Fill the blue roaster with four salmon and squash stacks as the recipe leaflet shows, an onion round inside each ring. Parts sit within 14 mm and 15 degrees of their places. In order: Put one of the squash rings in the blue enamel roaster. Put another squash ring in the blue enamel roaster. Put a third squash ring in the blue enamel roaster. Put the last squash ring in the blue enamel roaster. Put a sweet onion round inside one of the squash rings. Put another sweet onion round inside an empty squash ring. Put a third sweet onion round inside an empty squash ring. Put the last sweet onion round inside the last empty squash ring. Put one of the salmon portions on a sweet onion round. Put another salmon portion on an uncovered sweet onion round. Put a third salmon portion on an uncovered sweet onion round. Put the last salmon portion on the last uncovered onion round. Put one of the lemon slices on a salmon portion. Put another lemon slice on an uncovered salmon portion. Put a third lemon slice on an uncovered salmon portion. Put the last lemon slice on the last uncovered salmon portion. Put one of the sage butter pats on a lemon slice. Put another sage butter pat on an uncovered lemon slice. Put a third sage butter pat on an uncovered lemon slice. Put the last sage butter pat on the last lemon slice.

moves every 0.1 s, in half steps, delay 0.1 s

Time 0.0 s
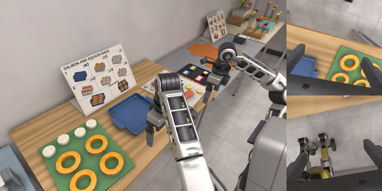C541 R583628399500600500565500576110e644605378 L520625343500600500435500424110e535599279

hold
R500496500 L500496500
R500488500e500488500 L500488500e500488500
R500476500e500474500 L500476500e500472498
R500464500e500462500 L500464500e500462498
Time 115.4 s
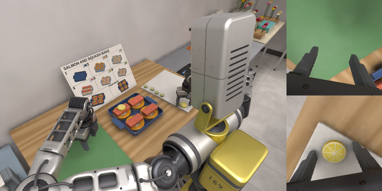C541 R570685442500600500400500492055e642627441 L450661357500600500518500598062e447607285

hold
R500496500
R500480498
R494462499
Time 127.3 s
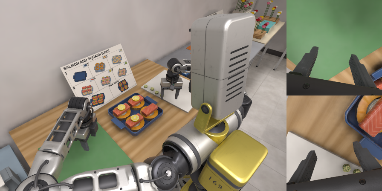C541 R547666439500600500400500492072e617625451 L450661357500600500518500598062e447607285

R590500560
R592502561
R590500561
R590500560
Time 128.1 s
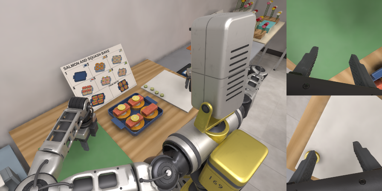C541 R587667465500600500400500492072e651622434 L450661357500600500518500598062e447607285

R568536547
R547544533
R525540517
R509528505
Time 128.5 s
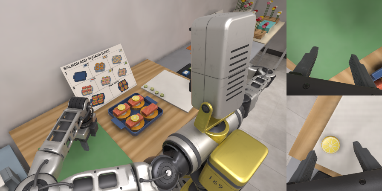C541 R601672475500600500400500492072e657621429 L450661357500600500518500598062e447607285

R502512502
hold
R500500500
hold
R500506500
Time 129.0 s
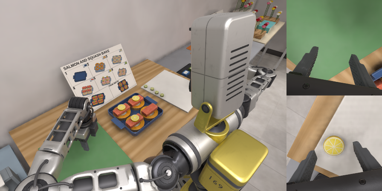C541 R603677476500600500400500492072e657621428 L450661357500600500518500598062e447607285

R500518500
R500526502
R502526502
R500522500
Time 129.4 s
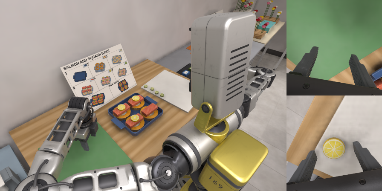C541 R603682476500600500400500492072e657621428 L450661357500600500518500598062e447607285

R500516500
R500508500
hold
hold
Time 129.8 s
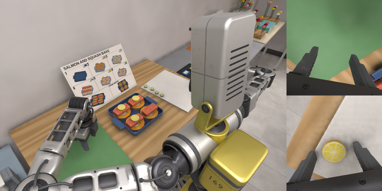C541 R603684476500600500400500492072e657621428 L450661357500600500518500598062e447607285

R500500500500500500466
hold
hold
hold
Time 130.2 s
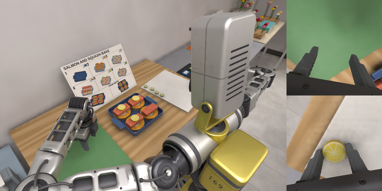C541 R603684476500600500400500492044e657621428 L450661357500600500518500598062e447607285

R500490498
R498470498
R487450492
R467436481
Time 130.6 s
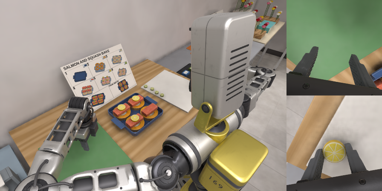C541 R603681476500600500400500492042e657621428 L450661357500600500518500598062e447607285

R442440466
R423458455
R411478448
R407490447e454504541
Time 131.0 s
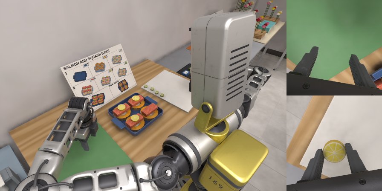C541 R589669468500600500400500492042e653622432 L450661357500600500518500598062e447607285

R407498447e446502542
R407500447e438504544
R409502445
R409500445
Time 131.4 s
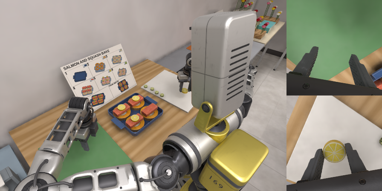C541 R569668456500600500400500492042e641623442 L450661357500600500518500598062e446606285

R407500445
R407500447
R407500447
R407500447
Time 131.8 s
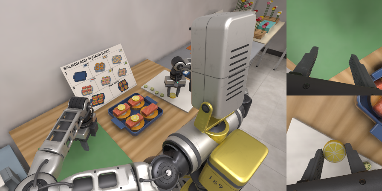C541 R551668445501600500400501492042e622625450 L450661357500600500518500598062e447606285

R409500447e400498511
R409502445e399496503
R411504446e404500496
R418510451
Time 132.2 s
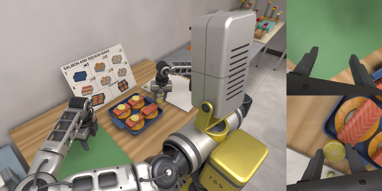C541 R528669432501600500400501492042e599625452 L450660357500600500518500598062e446606285

R436518463
R460526478
R482526490
R495518497
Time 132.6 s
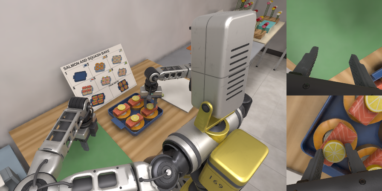C541 R516672425501600500400501492042e583627450 L449661357500600500518500598062e446606285

R500510500
hold
hold
hold
R500500500500500500516
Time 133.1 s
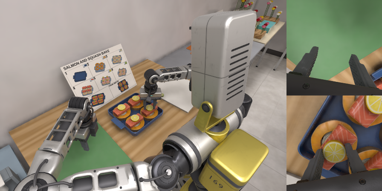C541 R516675424500600500400500492042e583628449 L450661357500600500518500598062e446606285

hold
hold
hold
R500490502
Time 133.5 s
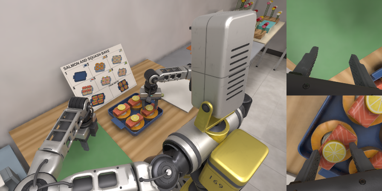C541 R516675424500600500400500492058e583628449 L450661357500600500518500598062e446606285

R501474504
R507466521500498500500
R515466548500494500500
R521474574500492500500
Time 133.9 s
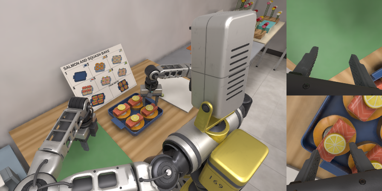C541 R517669428500600500400500491058e584626450 L449661357500600500518500598062e446606285

R525484587500490500500
R528492591500490500494
R528498593500490500500
R528506593502490500500
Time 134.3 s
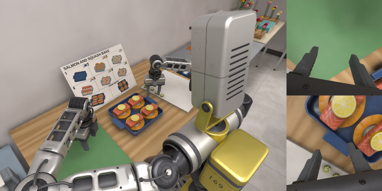C541 R522666447500600499401500484052e592624452 L450661357500600500518500598062e446606285

R528514591502492500500
R524524581500492500500
R518536564500492500500
R512540543502494500500
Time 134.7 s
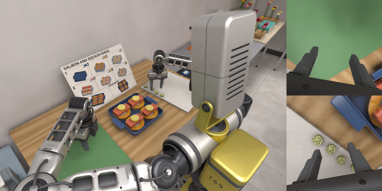C541 R528670466500600499403500477052e598624452 L450661357500600500518500598062e446606285

R507534521
R503522508
R500512502
R500504500500498500500
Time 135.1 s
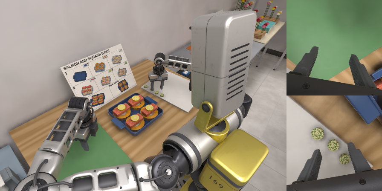C541 R529677470500600500403500475052e599627452 L450661357500600500518500598062e446606285

hold
R500498500500500500500
hold
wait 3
R500512500
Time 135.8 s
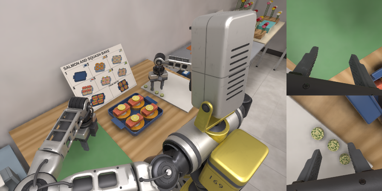C541 R529677470500600500403500475052e599627452 L450661357500600500518500598062e446606285

R502526500
R502532500
R500528500
R500520500
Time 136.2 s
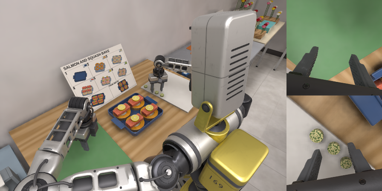C541 R529681470500600500403500475052e599629452 L450661357500600500518500598062e446606285

R500510500
R500504500
R500502500
R500500500500500500467
